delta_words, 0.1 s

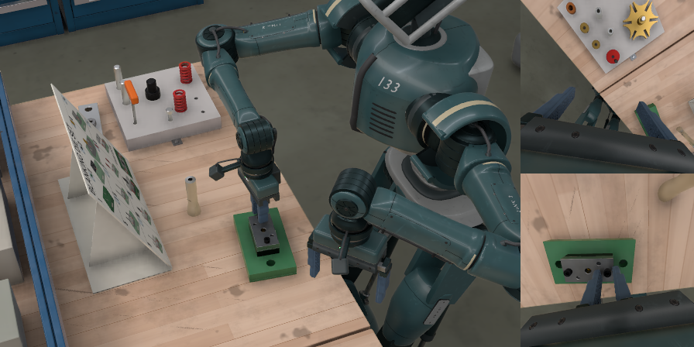R -39 1270 1283, 1 100 -1, -41 1 91, 21. L 114 1099 941, 0 100 2, -88 -1 48, 110. Base. Camera 1343, -2 67 74, 100 3 0

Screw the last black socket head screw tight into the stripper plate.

R right 0 ccw 27 L right 0 B500500500
